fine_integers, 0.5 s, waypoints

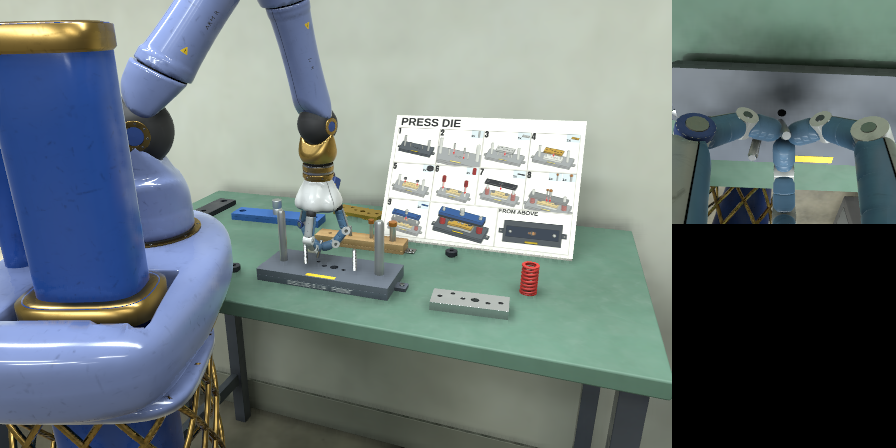R 213 -270 51, 0 2 -100, -75 -66 -2, 5, tips 0 -11 132, 7 8 132, -9 5 129. Base. Camera -790 -335 469, 94 3 -34, 2 -100 -3
21315,-27017,5057,-28399,12933,106,504,0,-1119,13211,695,771,13155,-866,497,12920,0,0,0

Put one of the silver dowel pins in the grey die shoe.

21315,-27017,4457,-29108,13234,-3498,0,0,-768,13022,350,229,12769,-923,545,12930,29,18,0
